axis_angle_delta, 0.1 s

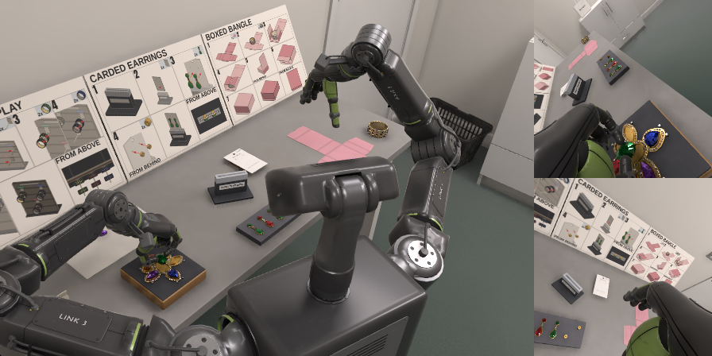R 439 -286 1173, 0 0 -100, 100 0 0, 96, tips 15 -12 123, 21 106 124, 4 106 125, -13 107 122, -28 104 102. L 423 116 903, 1 -1 -100, -22 97 -1, 8, tips 18 -30 107, 18 -61 108, 7 -45 62, -10 -42 56, -22 -42 51. Base. Camera -416 447 1790, 66 -47 -59, -53 -85 8

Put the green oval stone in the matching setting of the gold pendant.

right position: 0.0 0.0 0.0; rotation: -0.94 -0.34 0.07 0.1
left position: -0.2 0.0 -0.5; rotation: 0.12 0.47 -0.87 1.1; gripper: 0.0; thumb: 0.1 -0.6 -0.4; index: 0.1 0.8 -0.4; middle: 0.0 0.0 0.0; ring: -0.1 0.0 0.1; little: 0.0 0.0 0.0
base: 0.0 0.0 0.0
